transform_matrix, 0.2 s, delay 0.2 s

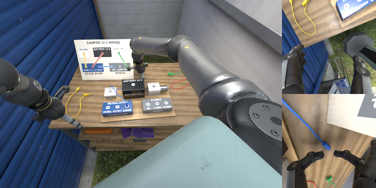R 700 -394 43, 15 -22 -96, 93 -29 21, 23, tips 0 -21 129, 23 103 129, 0 19 131, -23 103 129. L 481 130 220, 17 1 -99, -83 -54 -15, 126, tips 0 76 145, 23 -74 147, 0 -74 147, -23 -74 147. Base. Head -31 52. Camera 120 -39 682, 52 -31 -79, -51 -86 0
right matrix: 0.323 0.934 0.152 0.700 0.932 -0.285 -0.225 -0.394 -0.167 0.215 -0.962 0.043; gripper: 0.023; thumb: 0.000 -0.021 0.129; index: 0.023 0.103 0.129; middle: 0.000 0.019 0.131; ring: -0.023 0.103 0.129
left matrix: 0.530 -0.831 0.170 0.481 -0.844 -0.537 0.005 0.130 0.087 -0.146 -0.985 0.220; gripper: 0.126; thumb: 0.000 0.076 0.145; index: 0.023 -0.074 0.147; middle: 0.000 -0.074 0.147; ring: -0.023 -0.074 0.147
base: 0.000 0.000 0.000
head: -0.538 0.914

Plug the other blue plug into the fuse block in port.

right matrix: 0.313 0.938 0.146 0.699 0.935 -0.278 -0.219 -0.400 -0.165 0.205 -0.965 0.023; middle: 0.000 0.019 0.130; ring: -0.023 0.104 0.129
left matrix: 0.530 -0.831 0.170 0.481 -0.844 -0.537 0.005 0.131 0.087 -0.146 -0.985 0.220
head: -0.541 0.914
